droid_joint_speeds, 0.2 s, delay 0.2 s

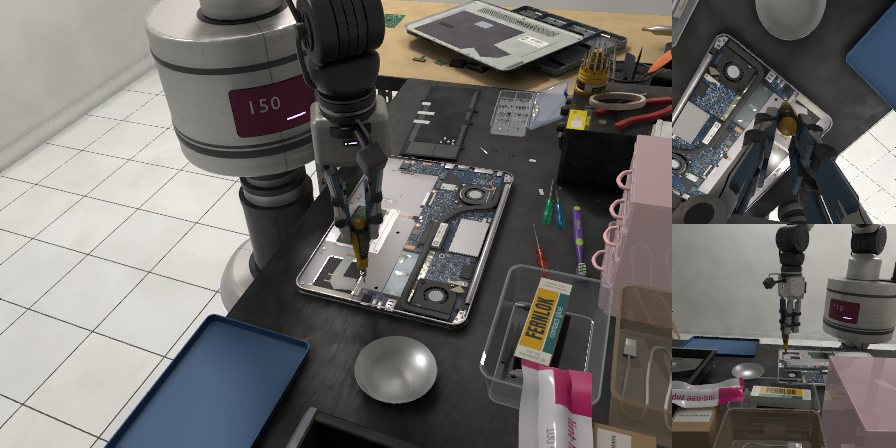R joints -1 46 102 1 33 -162, 509 14 139, -2 1 -100, -31 -95 0, 20. Torso joints 99. Camera 1081 -179 616, -75 21 -63, 34 93 -10

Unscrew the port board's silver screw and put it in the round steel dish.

[-0.01, -0.01, 0.02, 0.03, -0.05, 1.93, 0.91, 0.000]
